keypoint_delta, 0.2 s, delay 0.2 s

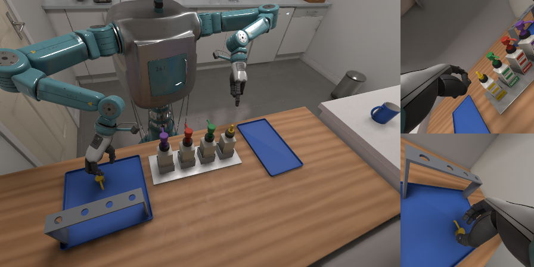R -278 608 356, 0 100 1, -52 1 -85, 35, tips 15 22 124, 24 72 125, 6 72 125. L 191 475 633, 4 97 -25, -17 26 95, 0, tips 32 -78 95, 29 -110 121, 5 -40 64. Base. Camera 710, 7 75 66, 100 -10 0

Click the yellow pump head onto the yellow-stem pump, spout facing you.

R463542493517501488481500509t500500500i500500500m500500500 L500500500t500500500i499500500m500500500 B500500500
